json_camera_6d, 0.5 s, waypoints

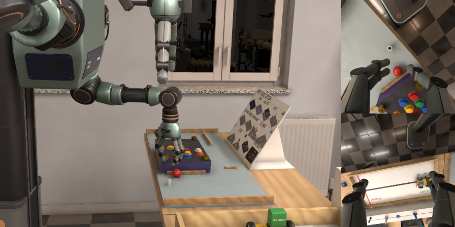R -12 -82 837, -3 97 23, 2 -23 97, 126, tips 0 -75 146, 12 74 147, -12 74 147. L -5 170 1680, -2 97 24, -78 -17 61, 35, tips 0 27 146, 12 -25 146, -12 -25 147. Base. Camera 649, 2 -97 -23
{"right": {"position": [-0.012, -0.082, 0.837], "rotation": [-0.999, -0.030, 0.015, 0.022, -0.231, 0.973], "gripper": 0.126, "thumb": [0.000, -0.075, 0.146], "index": [0.012, 0.074, 0.147], "middle": [-0.012, 0.074, 0.147]}, "left": {"position": [-0.005, 0.170, 1.680], "rotation": [-0.629, 0.170, -0.759, -0.777, -0.165, 0.607], "gripper": 0.035, "thumb": [0.000, 0.027, 0.146], "index": [0.012, -0.025, 0.146], "middle": [-0.012, -0.025, 0.147]}, "base": [0.000, 0.000, 0.000]}

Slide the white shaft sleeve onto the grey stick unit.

{"right": {"position": [-0.011, -0.082, 0.837], "rotation": [-0.999, -0.029, 0.015, 0.022, -0.232, 0.973], "gripper": 0.126, "thumb": [0.000, -0.075, 0.146], "index": [0.012, 0.074, 0.147], "middle": [-0.012, 0.074, 0.147]}, "left": {"position": [-0.009, 0.192, 1.645], "rotation": [-0.687, 0.157, -0.710, -0.727, -0.180, 0.663], "gripper": 0.036, "thumb": [0.000, 0.027, 0.145], "index": [0.012, -0.026, 0.147], "middle": [-0.012, -0.026, 0.147]}, "base": [0.000, 0.000, 0.000]}
